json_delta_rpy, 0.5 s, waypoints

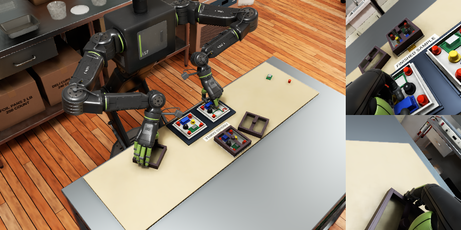R 447 -296 38, -1 0 -100, 49 -87 0, 96, tips 14 -13 123, 21 106 124, 4 106 125, -12 105 122, -28 100 105. L 404 75 34, -4 0 -100, -100 -1 4, 6, tips 18 -32 107, 18 -60 108, 7 -44 64, -10 -43 57, -22 -41 52. Base. Camera 1146 -780 1122, -53 45 -72, 65 76 0

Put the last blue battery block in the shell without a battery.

{"right": {"position": {"x": 0.0, "y": 0.2, "z": -0.7}, "rotation": {"roll": -0.1, "pitch": 0.0, "yaw": 0.0}, "grip": 0.93, "thumb": {"thumb_x": 0.9, "thumb_y": 8.0, "thumb_z": 2.0}, "index": {"index_x": -0.2, "index_y": -4.0, "index_z": 1.8}, "middle": {"middle_x": 0.3, "middle_y": -2.0, "middle_z": 0.3}, "ring": {"ring_x": 0.0, "ring_y": -2.7, "ring_z": 0.8}, "little": {"little_x": -0.4, "little_y": -0.1, "little_z": 0.0}}, "left": {"position": {"x": 0.4, "y": -0.3, "z": -2.3}, "rotation": {"roll": 0.0, "pitch": 0.1, "yaw": 0.0}, "grip": 0.09, "thumb": {"thumb_x": -0.1, "thumb_y": 3.6, "thumb_z": 0.0}, "index": {"index_x": -0.5, "index_y": -3.1, "index_z": 0.2}, "middle": {"middle_x": 0.0, "middle_y": 0.0, "middle_z": 0.8}, "ring": {"ring_x": 0.3, "ring_y": 0.6, "ring_z": 0.1}, "little": {"little_x": 0.4, "little_y": 0.1, "little_z": 0.5}}, "base": {"forward": 0.1, "left": 0.0, "turn_left": 0.0}}
